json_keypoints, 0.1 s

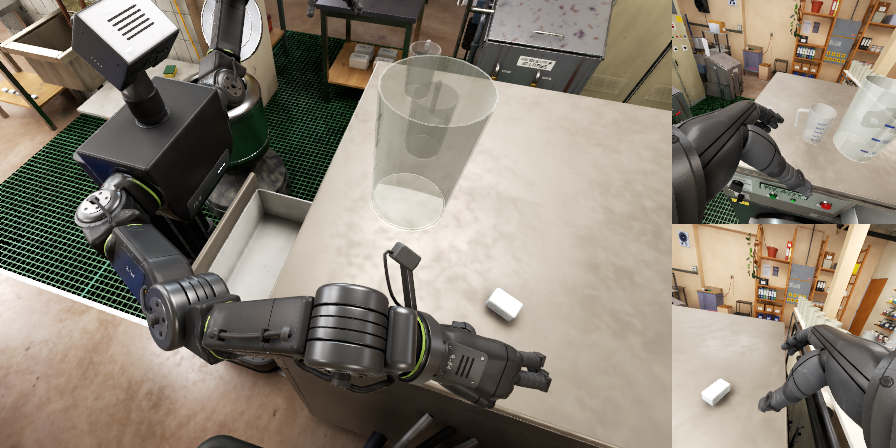R 740 -281 1521, 39 48 -78, 92 -29 28, 72, tips 13 -3 105, 20 81 105, 5 82 105, -8 34 55, -18 32 50. L 364 272 1596, 37 -65 -67, -87 -48 -1, 81, tips 13 10 103, 18 -89 104, 3 -89 105, -11 -90 102, -24 -88 86. Camera 603 -439 1927, -18 53 -83, 95 31 -1
{"right": {"points": [693.4, -338.6, 1615.6, 697.9, -267.3, 1508.8, 782.1, -293.7, 1534.2], "thumb": [12.7, -3.0, 104.8], "index": [19.6, 81.3, 105.3], "middle": [5.3, 81.5, 105.2], "ring": [-8.5, 33.5, 55.5], "little": [-17.5, 32.3, 50.2]}, "left": {"points": [320.4, 349.7, 1676.1, 320.3, 247.2, 1595.9, 408.3, 295.9, 1596.6], "thumb": [12.6, 10.3, 103.3], "index": [17.8, -89.0, 104.3], "middle": [3.3, -89.5, 105.3], "ring": [-10.6, -90.1, 102.1], "little": [-23.6, -87.9, 85.8]}}

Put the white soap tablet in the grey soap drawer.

{"right": {"points": [717.0, -282.6, 1596.0, 717.6, -215.3, 1486.6, 801.7, -247.5, 1505.9], "thumb": [12.8, -3.0, 104.8], "middle": [5.3, 81.4, 105.2], "ring": [-8.5, 34.3, 55.9], "little": [-17.2, 32.4, 50.0]}, "left": {"points": [320.2, 350.0, 1676.0, 320.1, 247.5, 1595.9, 408.2, 296.1, 1596.7]}}
